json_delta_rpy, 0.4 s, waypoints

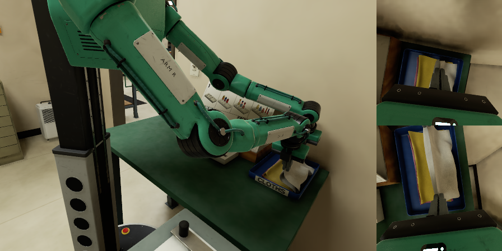R 656 64 86, 20 28 -94, 81 -58 0, 2. L 769 221 86, 20 28 -94, 81 -58 0, 2. Base. Camera 336 -645 507, -9 92 -38, 99 12 6

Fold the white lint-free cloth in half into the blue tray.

{"right": {"position": {"x": -23.6, "y": 15.9, "z": -20.3}, "rotation": {"roll": 0.0, "pitch": 0.0, "yaw": 0.1}, "grip": 0.01}, "left": {"position": {"x": -21.6, "y": 16.4, "z": -20.8}, "rotation": {"roll": 0.1, "pitch": -0.1, "yaw": 0.1}, "grip": 0.00}, "base": {"forward": -0.1, "left": 0.0, "turn_left": 0.0}}
